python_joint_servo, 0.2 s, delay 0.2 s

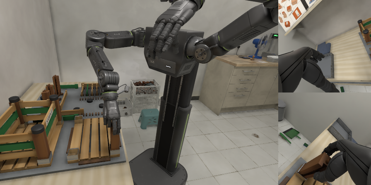R joints 90 12 -112 89 75 -34 23, 502 101 159, 0 -1 -100, 45 89 -1, 46, tips 13 8 105, 20 66 105, 5 66 105, -9 34 52, -18 34 47. L joints -13 127 33 108 107 -62 39, 491 289 499, 0 0 -100, -100 0 0, 81, tips 13 10 103, 18 -89 104, 3 -90 105, -11 -90 102, -24 -88 86. Torso joints 837. Base. Camera 813 531 570, -65 -64 -42, -72 69 7
right.servo_j([1.572, 0.207, -1.952, 1.548, 1.315, -0.585, 0.409])
right.gripper.move(0.046)
right.move_thumb(0.013, 0.008, 0.105)
right.move_index(0.020, 0.066, 0.105)
right.move_middle(0.005, 0.066, 0.105)
right.move_ring(-0.009, 0.034, 0.052)
right.move_little(-0.018, 0.034, 0.047)
left.servo_j([-0.220, 2.225, 0.577, 1.884, 1.873, -1.091, 0.684])
left.gripper.move(0.081)
left.move_thumb(0.013, 0.010, 0.103)
left.move_index(0.018, -0.089, 0.104)
left.move_middle(0.003, -0.090, 0.105)
left.move_ring(-0.011, -0.090, 0.102)
left.move_little(-0.024, -0.088, 0.086)
torso.move(0.837)
base.move(0.000, 0.000, 0.000)

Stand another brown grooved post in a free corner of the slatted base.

right.servo_j([1.724, 0.288, -1.891, 1.657, 1.429, -0.689, 0.430])
right.gripper.move(0.050)
right.move_thumb(0.013, 0.007, 0.104)
right.move_index(0.020, 0.070, 0.105)
right.move_middle(0.006, 0.070, 0.105)
right.move_ring(-0.009, 0.034, 0.054)
right.move_little(-0.019, 0.034, 0.049)
